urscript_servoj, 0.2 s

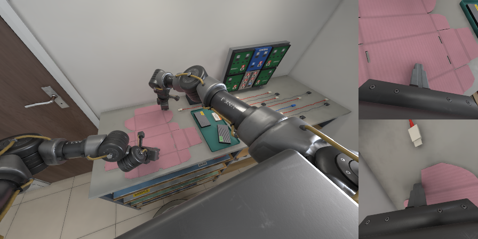R joints 87 0 -124 36 -59 12 60, 723 -180 15, 22 -9 -97, -94 25 -24, 0. L joints 73 13 -103 117 -53 -52 142, 444 -27 18, 44 -42 -79, -59 -80 10, 0. Torso joints 753. Base. Camera 120 -29 606, 60 -26 -76, -39 -92 0
servoj([1.5169, 0.0032, -2.1708, 0.6329, -1.0343, 0.2162, 1.0442]) # right
rq_move(255) # right
servoj([1.2782, 0.2344, -1.7947, 2.0487, -0.9279, -0.9138, 2.4711]) # left
rq_move(255) # left
set_torso([0.753])
set_base([0.000, 0.000, 0.0000])

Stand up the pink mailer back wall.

servoj([1.5376, 0.1040, -2.0919, 0.7568, -0.9833, 0.2055, 1.0304]) # right
servoj([1.2657, 0.2318, -1.8014, 2.0236, -0.9156, -0.8962, 2.4472]) # left
set_torso([0.752])
set_base([0.000, 0.000, 0.0001])
